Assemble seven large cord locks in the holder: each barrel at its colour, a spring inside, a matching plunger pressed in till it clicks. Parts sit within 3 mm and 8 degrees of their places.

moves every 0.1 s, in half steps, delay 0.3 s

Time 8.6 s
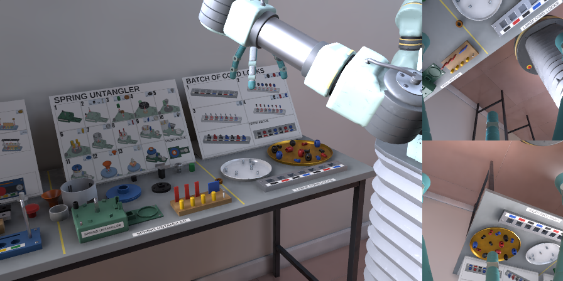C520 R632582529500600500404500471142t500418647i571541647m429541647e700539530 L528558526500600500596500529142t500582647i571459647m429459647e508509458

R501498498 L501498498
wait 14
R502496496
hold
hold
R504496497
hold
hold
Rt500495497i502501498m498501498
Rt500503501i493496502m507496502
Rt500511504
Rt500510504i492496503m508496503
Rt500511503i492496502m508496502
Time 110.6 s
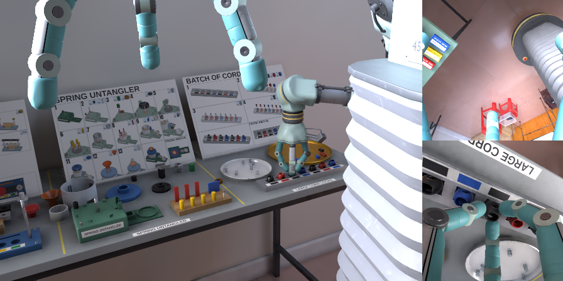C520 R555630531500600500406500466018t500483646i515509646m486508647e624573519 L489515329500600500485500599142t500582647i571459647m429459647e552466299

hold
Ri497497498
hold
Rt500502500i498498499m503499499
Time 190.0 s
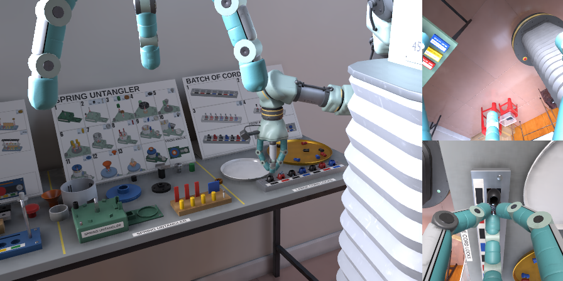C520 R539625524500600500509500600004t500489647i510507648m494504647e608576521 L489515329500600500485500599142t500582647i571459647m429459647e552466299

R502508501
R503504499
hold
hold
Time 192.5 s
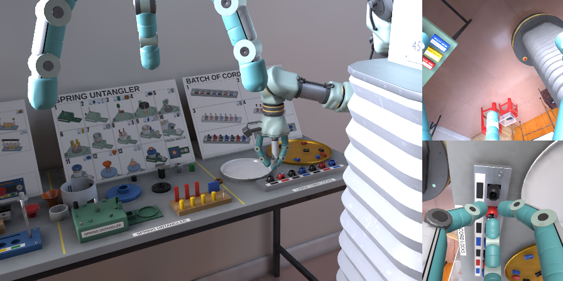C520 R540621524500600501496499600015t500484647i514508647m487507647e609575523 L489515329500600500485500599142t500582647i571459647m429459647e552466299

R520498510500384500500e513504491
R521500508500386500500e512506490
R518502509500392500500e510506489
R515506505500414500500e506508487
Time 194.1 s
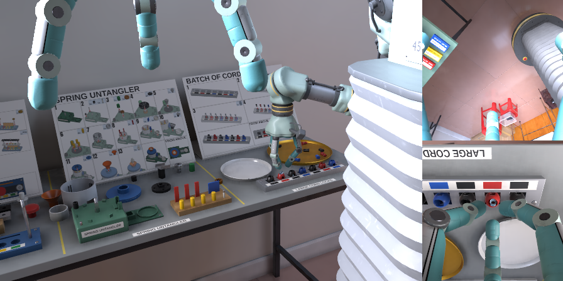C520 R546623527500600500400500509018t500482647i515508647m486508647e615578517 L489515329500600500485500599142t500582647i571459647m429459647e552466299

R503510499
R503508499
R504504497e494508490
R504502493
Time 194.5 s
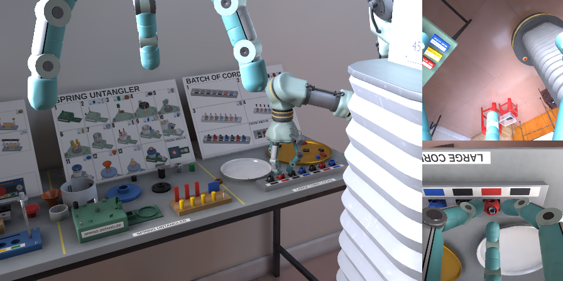C520 R546627526500600500400500509025t500480647i518510647m482510647e615580514 L489515329500600500485500599142t500582647i571459647m429459647e552466299

R504498491
R504496491
R506496492
R506496492
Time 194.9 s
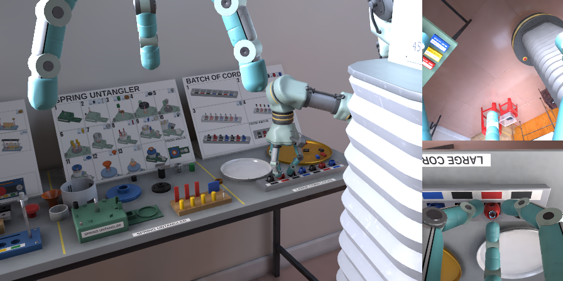C520 R546628526500600500400500509025t500480647i518511647m482510647e615581512 L489515329500600500485500599142t500582647i571459647m429459647e552466299

hold
R504498495
R504498497
R504498497
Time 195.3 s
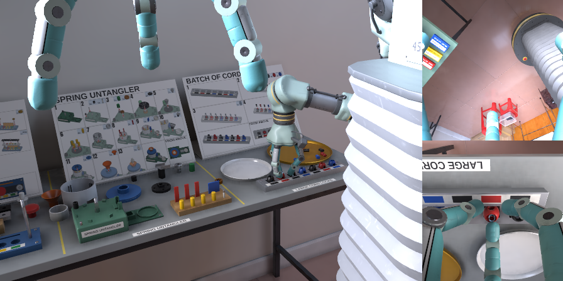C520 R547628525500600500400500509025t500480647i518511647m482510647e615581512 L489515329500600500485500599142t500582647i571459647m429459647e552466299

hold
hold
hold
hold
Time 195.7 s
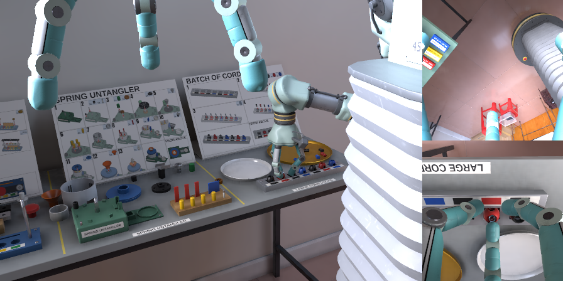C520 R547628524500600500400500509025t500480647i518511647m482510647e616581512 L489515329500600500485500599142t500582647i571459647m429459647e552466299

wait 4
Rm501499500
hold
hold
hold
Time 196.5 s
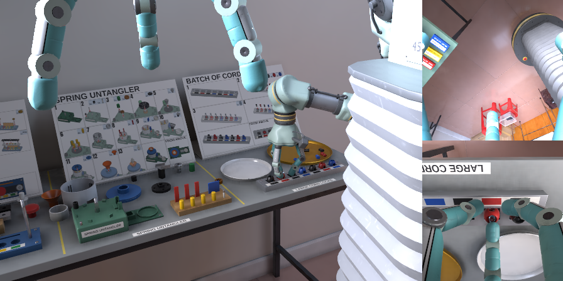C520 R547628524500600500400500509025t500480647i518511647m482511647e616581512 L489515329500600500485500599142t500582647i571459647m429459647e552466299

R502498501
R501498503
R500498504m500500499
R499498506m500500499
R497498505
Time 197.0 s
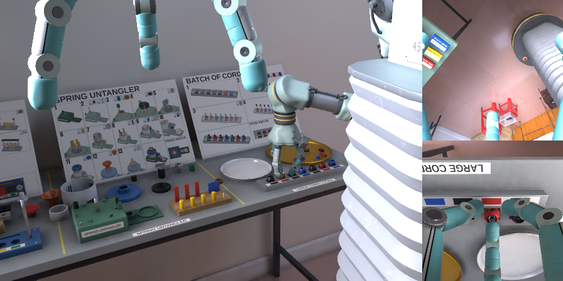C520 R547628524500600500400500509025t500480647i518511647m482510647e616581512 L489515329500600500485500599142t500582647i571459647m429459647e552466299

R497498505
Rm500500501
hold
hold
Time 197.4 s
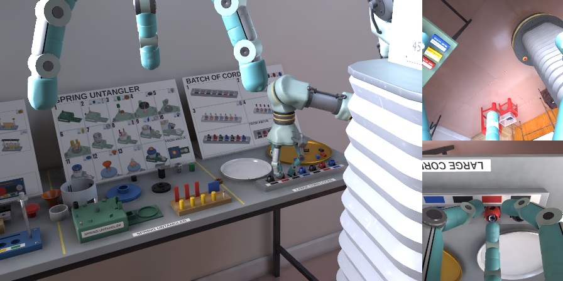C520 R547628525500600500400500509025t500480647i518511647m483510646e615581512 L489515329500600500485500599142t500582647i571459647m429459647e552466299

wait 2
Rt500501500i499499500m501500500
Rt500504499i495497498m505497498
Rt500503500i497498500m502499500
Rt500504499i495497498m505497498
R502494501t500499500i501500500m499500500
R503482499t500499500
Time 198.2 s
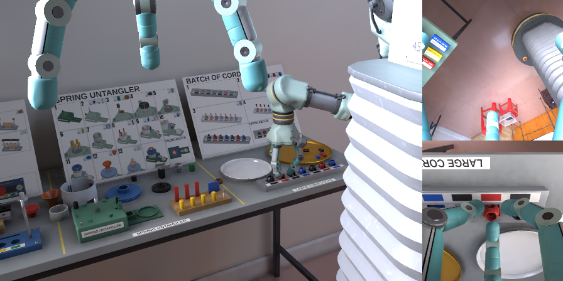C520 R547628525500600500400500509022t500481647i516510647m484509647e615581512 L489515329500600500485500599142t500582647i571459647m429459647e552466299

R504470502i502501501m498501501
R509464513e503478530
R519466529500504500500e509478527
R534476557500508500500e520480519
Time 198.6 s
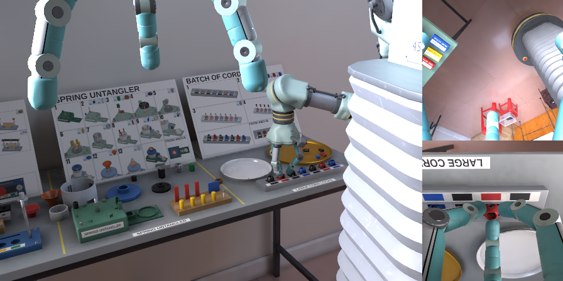C520 R547627525500600500400500509018t500482646i514508646m486508646e615580513 L489515329500600500485500599142t500582647i571459647m429459647e552466299

R550488580500512500500e527484509
R561496603500514500500e530486503
R569498614500516500500e525488503
R571498619500518500500e519486507
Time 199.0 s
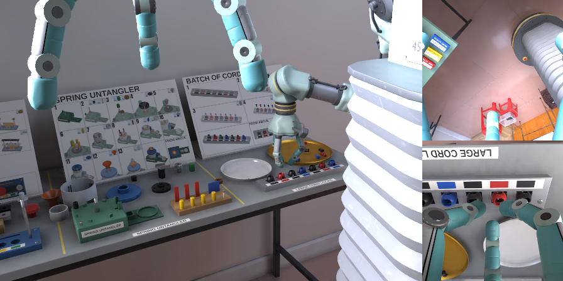C520 R549622530500600500401500511019t500482646i515509646m485509646e617577518 L488515329500600500485500599142t500582647i571459647m429459647e552466299

R572498620500518500500e512486512
R572498620500518500500e503484517
R571498619503518499500e496484522
R567498613503516499500e489484526
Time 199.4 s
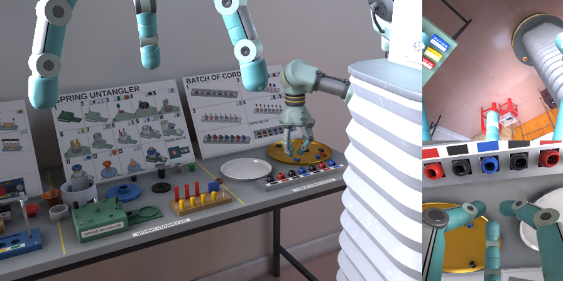C520 R560622549500600500402500521019t500482646i515509646m485509646e622574518 L489515329500600500485500599142t500582647i571459647m429459647e552466299

R561498603503514499500e486482529
R548498579502512501500e486484524
R534500553e489488517
R518498527e492496507
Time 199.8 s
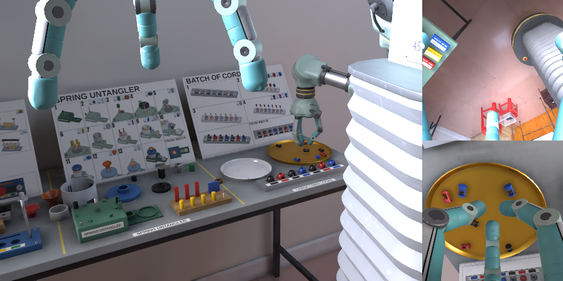C520 R571622568500600499405500530019t500482646i515509646m485509646e623571522 L489515329500600500485500599142t500582647i571459647m429459647e552466299

R509498509503502499500e496500505
hold
hold
R501498498500500500500
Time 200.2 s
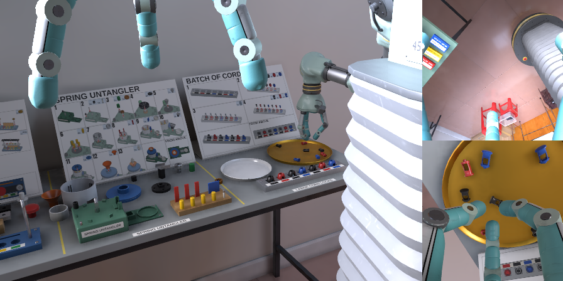C520 R579622581500600499407500536019t500482646i515509646m485509646e621569525 L489515329500600500485500599142t500582647i571459647m429459647e552466299

hold
hold
R502514501
R501532503
R501544503500498500500
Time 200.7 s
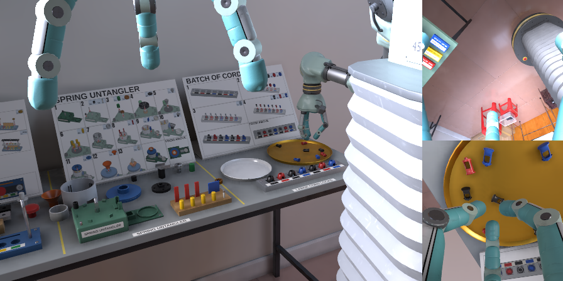C520 R579622582500600500407500537019t500482646i515509646m485509646e621569525 L488515329500600500485500599142t500582647i571459647m429459647e552466299

R501544503
R502538501
R502532501
R503524499
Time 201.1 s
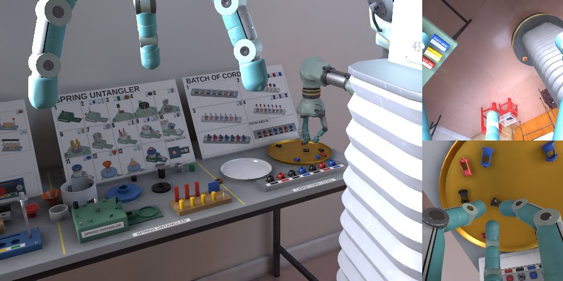C520 R579626582500600500407500537019t500482646i515509646m485509646e619570525 L489515329500600500485500599142t500582647i571459647m429459647e552466299

R503518499
hold
R501502498
hold
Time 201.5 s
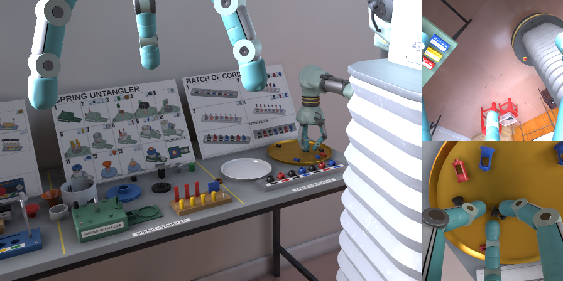C520 R579633583500600500407500536019t500482646i515509646m485509646e617572524 L488515329500600500485500599142t500582647i571459647m429459647e552466299

hold
Rt500504500i496498500m504498500
hold
Rt500504500i496498500m504498500
Rt500504500i496498500m504498500
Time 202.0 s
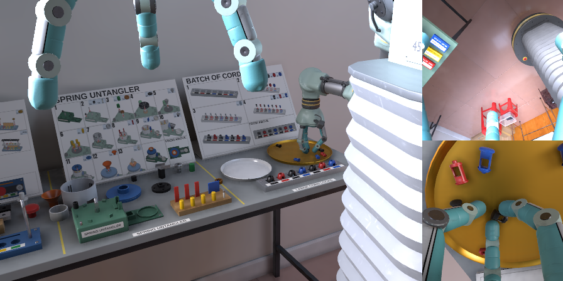C520 R579635583500600500407500536019t500482646i515508646m485508646e616572524 L489515329500600500485500599142t500582647i571459647m429459647e552466299

Rt500504500i496498500m504498500
Rt500504500i500501500m500501500
Rt500504500i501501499
Rt500504500
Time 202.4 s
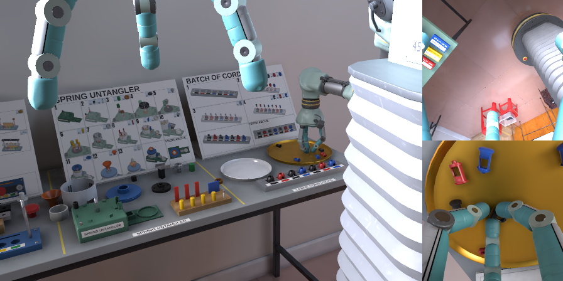C520 R579635583500600500407500536010t500487646i511507647m488506647e616572524 L488515329500600500485500599142t500582647i571459647m429459647e552466299

Rt500505500
Rt500501499i497498499m503498499
Rt500502498i493496497m506495497
hold
Rt500503498m506496497
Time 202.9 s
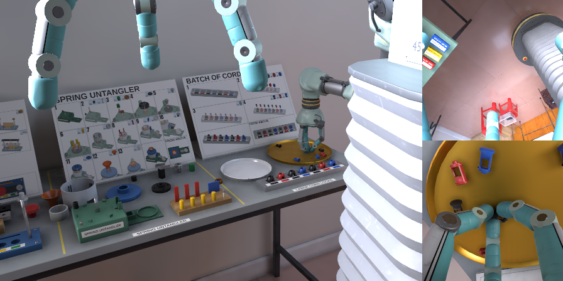C520 R579635583500600500407500536007t500493647i512507646m488507647e617572524 L489515329500600500485500599142t500582647i571459647m429459647e552466299

Ri495498498m506497497e516482512
Re529466523
Re536456531
R503496499e532454531
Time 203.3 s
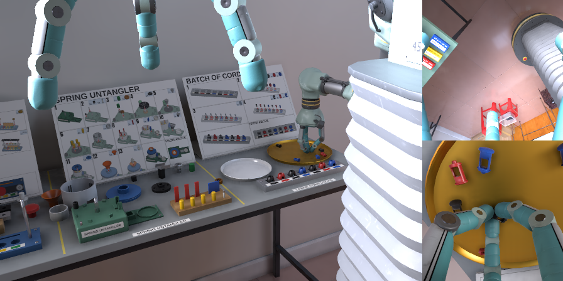C520 R579635583500600500407500536005t500493646i511506646m489506646e616572524 L488515329500600500485500599142t500582647i571459647m429459647e552466299

R503484499e525462526
R503466499
R501444498
R502430496502498501500
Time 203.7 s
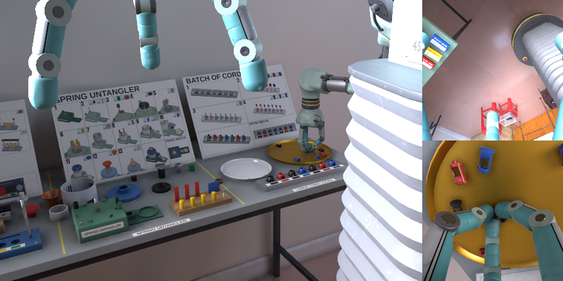C520 R579635583500600500407500536005t500493646i511506646m489506646e622566528 L489515329500600500485500599142t500582647i571459647m429459647e552466299

R500436491507488504500
R500454482513478506500
R501476471521462508500
R501488462530450508500
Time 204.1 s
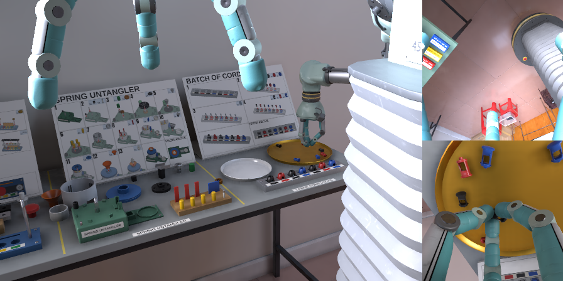C520 R579629583500600500407500536005t500493646i511506646m489506646e627560531 L488515329500600500485500599142t500582647i571459647m429459647e552466299

R498496450539436506500e557540421
R497498443549426504500e560544405
R496498436556418499500e561542394
R496498436561416494500
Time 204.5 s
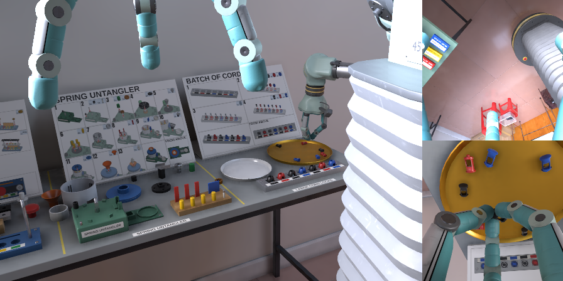C520 R579622579495599511402493516005t500493646i511506646m489506646e634560526 L489515329500600500485500599142t500582647i571459647m429459647e552466299

R497500434564418487500
R496500436567422482500
R496500436570428475500
R495500437572432471500
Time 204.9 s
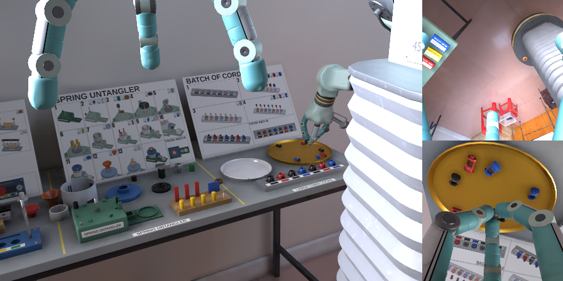C520 R577621569484591537406496467005t500493646i511506646m489506646e646567509 L489515329500600500485500599142t500582647i571459647m429459647e552466299

R494502439571440468500t500503499i494499498
R496502445569446465500
R495502446567452464500e510508425
R497502447569458460500e505510427
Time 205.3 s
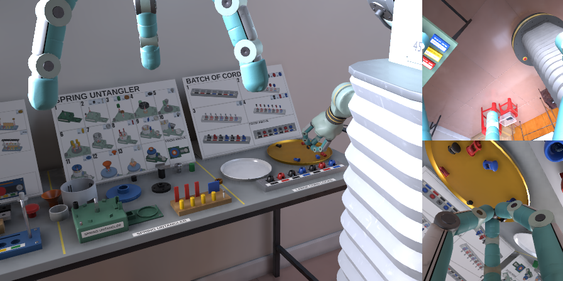C520 R576621559472574562431530434005t500493646i511506646m489506646e655569491 L489515328500600500485500599142t500582647i571459647m429459647e552466299

R497502447571462459500
R495502446573466456500
R494502448571472455500
R493504454562478459500
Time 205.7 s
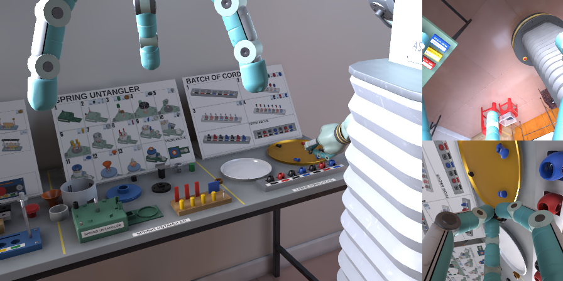C520 R575621549465551578463569438005t500493646i511506646m489506646e657570477 L489515328500600500485500599142t500582647i571459647m429459647e552466299

R494506466549486468500
R497510479536492477500
R499510488522496486500
R501508494512498493500
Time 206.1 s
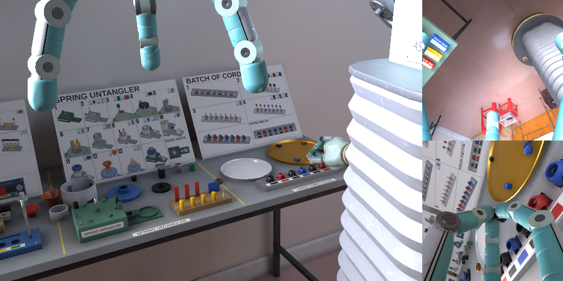C520 R574622540460526588495595469005t500493646i511506646m489506646e655574465 L489515328500600500485500599142t500582647i571459647m429459647e552466299

hold
hold
Ri494497497
hold
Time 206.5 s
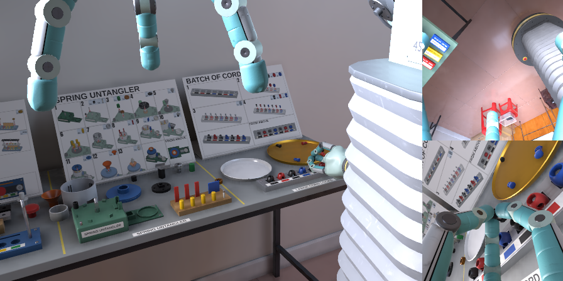C520 R573623537459516590506599486005t500493646i511506646m489506646e652576463 L489515328500600500485500599142t500582647i571459647m429459647e552466299

hold
hold
R502500505
hold
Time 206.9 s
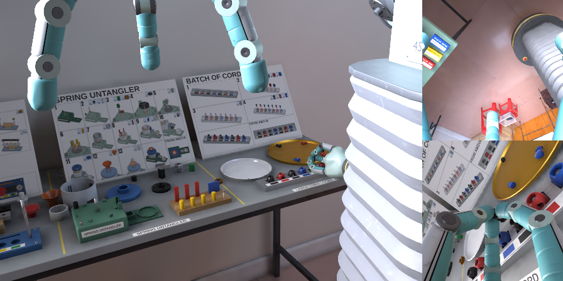C520 R573623537459515590506599486005t500493646i511506646m489506646e652576463 L489515328500600500485500599142t500582647i571459647m429459647e552466299

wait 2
R501504503
R501510503498498499500t499502499i495498497m504498498
R502516501
R504516502t500501499i496499498m503499499
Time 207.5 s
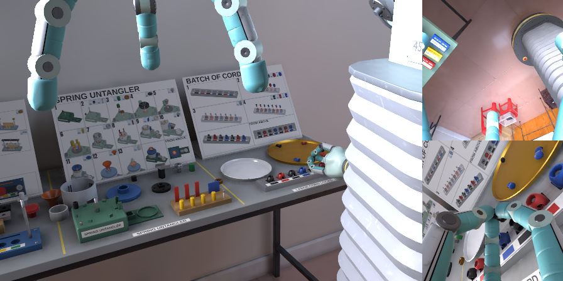C520 R573623537459515590506599486005t500493646i511506646m489506646e652576463 L489515328500600500485500599142t500582647i571459647m429459647e552466299

R502514501
R502510501i497499499
R502508501
R502506501
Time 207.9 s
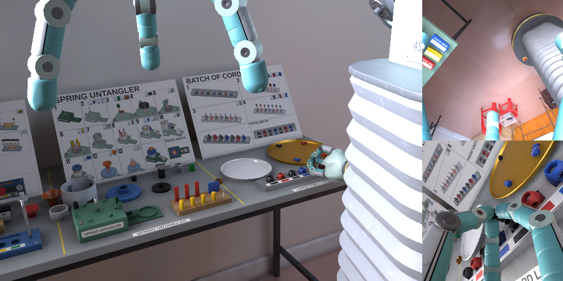C520 R573626537458516589507599486005t500493646i511506646m489506646e652576464 L489515328500600500485500599142t500582647i571459647m429459647e552466299

Rm503499499
Rt500501500
hold
hold
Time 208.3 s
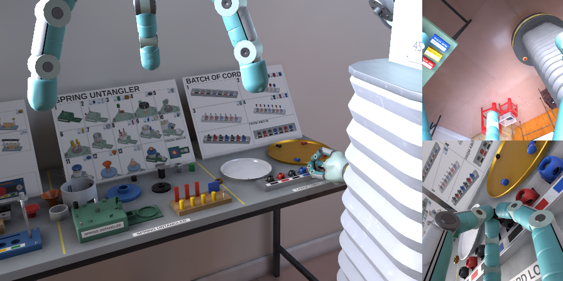C520 R573627537458516589507599486006t500493646i511506646m489506646e651577464 L489515328500600500485500599142t500582647i571459647m429459647e552466299

Ri499499499m502499499
Rt500500499i499500500m500500499
Rt500498500i501501500m499501500
Rt500497500i502502500m497502500
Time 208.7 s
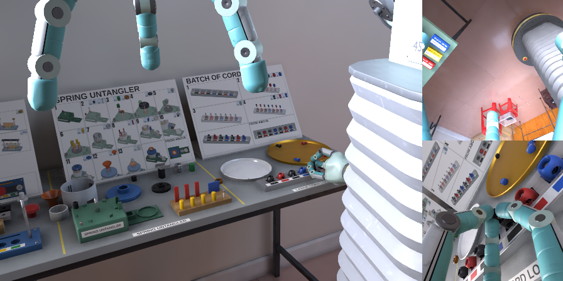C520 R573628537458516589507599486006t500492646i511506646m489506647e651577464 L489515328500600500485500599142t500582647i571459647m429459647e552466299

Rt500496500i504502500m496502500
Rt500493500i504502500m496502500
Ri502501500m499501500
Rt500496500
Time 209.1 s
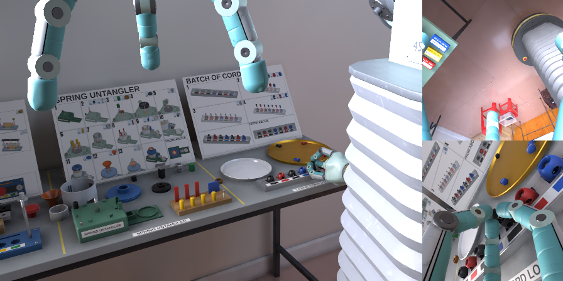C520 R573628537458516589507599486009t500491646i512507646m487507647e651577464 L489515328500600500485500599142t500582647i571459647m429459647e552466299

R504490497
R507476490t500499500
R510458485499500502500
R508444488498500504500
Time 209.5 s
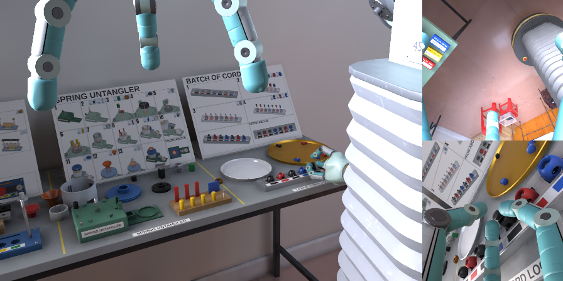C520 R573628537458516589507599486018t500484646i515508646m484508646e651577464 L489515328500600500485500599142t500582647i571459647m429459647e552466299

R506446496493502510500
R505462509485504517500
R502480519476508526500e510492507
R501490525468510538500
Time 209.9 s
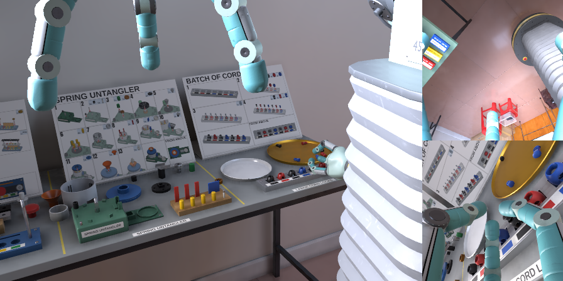C520 R574622535458516589506599485018t500483646i515508646m485508646e654574462 L489515328500600500485500599142t500582647i571459647m429459647e552466299

R501496534458516549500
R503496539448520557500
R503496548438528567500
R503494553432536576500
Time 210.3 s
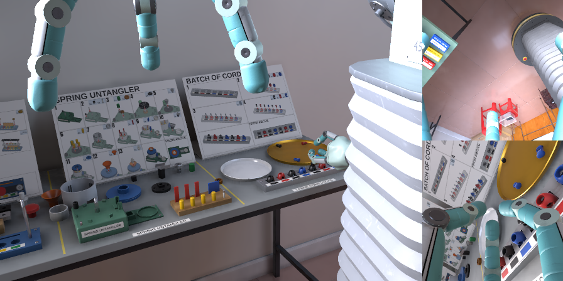C520 R574617537459522589492596473018t500483646i515508646m485508646e656572462 L489515328500600500485500599142t500582647i571459647m429459647e552466299

R501496556426544582500e495504542
R502496559424552583500
R501496561423558580500
R501496561424564578500
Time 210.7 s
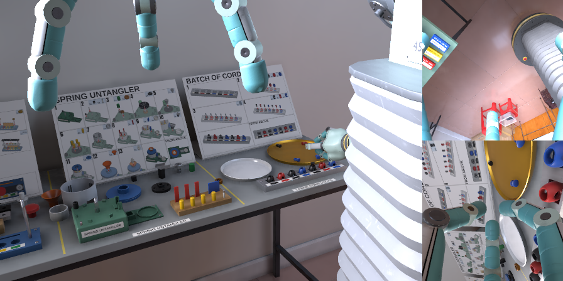C520 R575617545461537585452570448018t500483646i515508646m485508646e656572465 L489515328500600500485500599142t500582647i571459647m429459647e552466299

R499496560425568575500
R500498558427574571500
R500498558427580567500
R502498559430586561500
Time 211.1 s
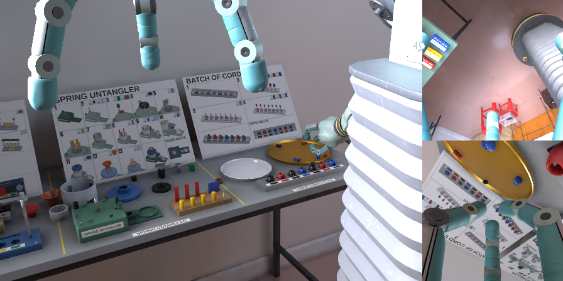C520 R575617556466556576412510453018t500483646i515508646m485508646e654574474 L489515328500600500485500599142t500582647i571459647m429459647e552466299

R499496560433590559500
R501496561436594553500
R501496561439598548500
R501496561439602542500
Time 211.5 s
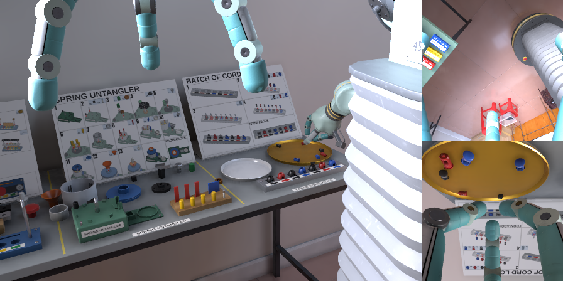C520 R575617565471571564407465497018t500483646i515508646m485508646e644580482 L489515328500600500485500599142t500582647i571459647m429459647e552466299

R501496561442606536500
R501496561445610531500
R503496562447614525500
R503496562450616520500
